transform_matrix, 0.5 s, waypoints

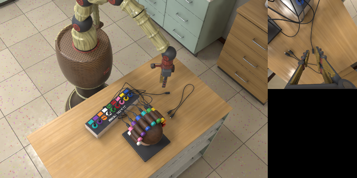R 627 53 976, 1 0 -100, -59 81 -1, 24. Base. Camera 1041 -910 2437, -31 46 -83, 81 58 2
matrix: -0.807 -0.590 0.010 0.627 -0.590 0.807 -0.005 0.053 -0.006 -0.010 -1.000 0.976; gripper: 0.024
base: 0.000 0.000 0.000

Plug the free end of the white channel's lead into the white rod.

matrix: -0.807 -0.589 0.023 0.652 -0.589 0.808 0.004 0.076 -0.021 -0.010 -1.000 0.903
